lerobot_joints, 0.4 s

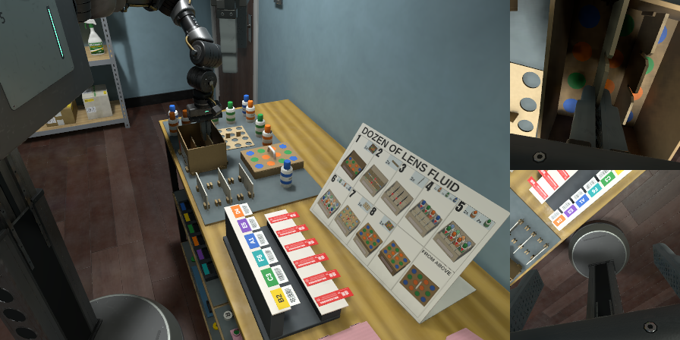R joints 151 -3 -146 91 -28 59 -173, 521 -82 562, 0 0 -100, 0 -100 0, 110. L joints 77 70 -120 114 -52 -20 -114, 332 455 97, 0 0 -100, -89 -45 0, 2. Torso joints 888. Base. Camera 599 -632 730, -7 81 -58, 100 9 1
{"right_j1.pos": 150.6, "right_j2.pos": -3.1, "right_j3.pos": -145.9, "right_j4.pos": 91.4, "right_j5.pos": -27.6, "right_j6.pos": 59.2, "right_j7.pos": -172.6, "right_grip.pos": 100, "left_j1.pos": 77.0, "left_j2.pos": 69.6, "left_j3.pos": -119.8, "left_j4.pos": 114.1, "left_j5.pos": -52.2, "left_j6.pos": -20.1, "left_j7.pos": -114.3, "left_grip.pos": 2, "t1.pos": 888.3, "forward.pos": 0.0, "left.pos": 0.0, "turn_left.pos": 0.0}

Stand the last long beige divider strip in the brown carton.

{"right_j1.pos": 150.6, "right_j2.pos": -3.1, "right_j3.pos": -145.9, "right_j4.pos": 91.4, "right_j5.pos": -27.6, "right_j6.pos": 59.2, "right_j7.pos": -172.5, "right_grip.pos": 100, "left_j1.pos": 76.4, "left_j2.pos": 69.3, "left_j3.pos": -119.9, "left_j4.pos": 113.7, "left_j5.pos": -51.6, "left_j6.pos": -20.3, "left_j7.pos": -114.5, "left_grip.pos": 0, "t1.pos": 888.3, "forward.pos": 0.0, "left.pos": 0.0, "turn_left.pos": 0.0}
